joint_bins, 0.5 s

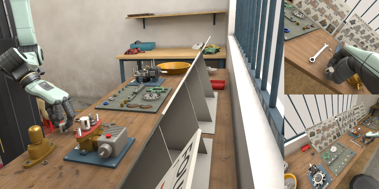R joints 55 -2 103 32 -77 -55, 426 -283 31, 5 0 -100, 100 -1 5, 19, tips 20 36 148, 31 72 150, 8 76 149, -13 49 80. Torso joints 740. Base. Camera 936 -872 363, -32 89 -32, 95 31 -7

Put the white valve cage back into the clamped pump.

128 128 128 128 128 128 5 128 133 127 128 128 127 128 126 128 128 128 123 128 128 128 128
